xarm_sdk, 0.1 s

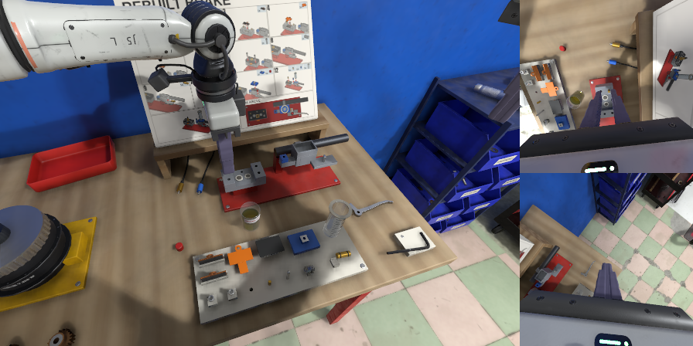R 448 -347 285, 18 -18 -97, -71 -70 0, 0. L 518 72 105, 0 0 -100, 96 29 0, 22. Base. Head 0 48. Camera 149 0 481, 67 0 -74, 0 -100 0
right.set_servo_cartesian([448.0, -347.1, 284.7, 180.0, -15.0, -45.2])
right.set_gripper_position(0)
left.set_servo_cartesian([517.9, 71.9, 105.4, -180.0, 0.0, 106.6])
left.set_gripper_position(148)
base.move(0.0, 0.0, 0.0)
head.move(0.0, 47.9)

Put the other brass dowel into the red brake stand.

right.set_servo_cartesian([447.8, -347.2, 284.8, 180.0, -15.0, -45.2])
left.set_servo_cartesian([485.6, 58.9, 122.0, -180.0, 0.0, 104.5])
head.move(-0.1, 47.9)
